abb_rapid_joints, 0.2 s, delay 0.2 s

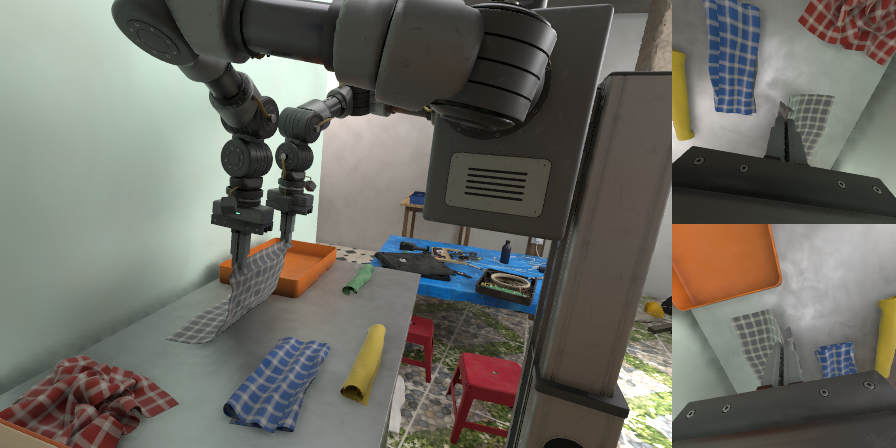R joints 101 9 -119 96 -61 4 79, 523 -86 206, 6 1 -100, -99 -14 -6, 2. L joints 101 16 -119 108 -62 -1 98, 490 135 205, 6 0 -100, 99 14 6, 2. Torso joints 834. Base. Camera 34 686 452, 40 -89 -21, -90 -43 8
T_ROB_R: MoveAbsJ [100.5,8.8,-118.5,96.4,-61.5,4.3,78.9], vmax, fine, tool0;
T_ROB_R: g_MoveTo 2.5;
T_ROB_L: MoveAbsJ [101.3,15.9,-119.1,107.9,-62.5,-0.7,97.9], vmax, fine, tool0;
T_ROB_L: g_MoveTo 2.4;
Set_torso [834.3];
Set_base [0.0,0.0,0.0];

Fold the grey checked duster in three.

T_ROB_R: MoveAbsJ [98.6,9.3,-118.4,99.1,-61.9,3.8,80.8], vmax, fine, tool0;
T_ROB_R: g_MoveTo 0.0;
T_ROB_L: MoveAbsJ [99.3,15.8,-119.1,110.2,-62.0,-1.2,100.1], vmax, fine, tool0;
T_ROB_L: g_MoveTo 0.0;
Set_base [-0.1,0.0,0.0];
